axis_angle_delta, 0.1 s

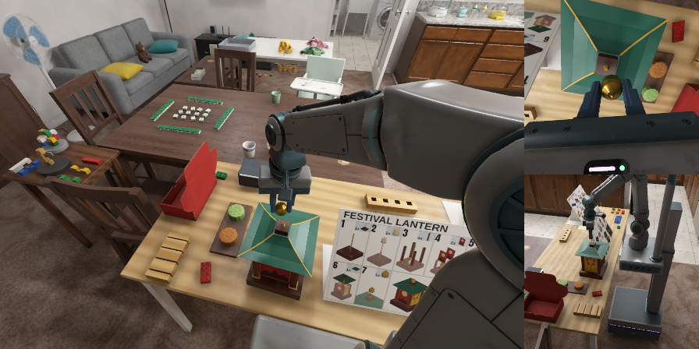R 367 204 313, 0 1 -100, -23 97 1, 29. Base. Camera 3 168 774, 70 16 -69, 23 -97 0

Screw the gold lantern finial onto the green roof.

position: -0.8 -1.1 -1.8; rotation: 0.00 0.00 1.00 5.0; gripper: 0.0
base: 0.0 0.0 0.0
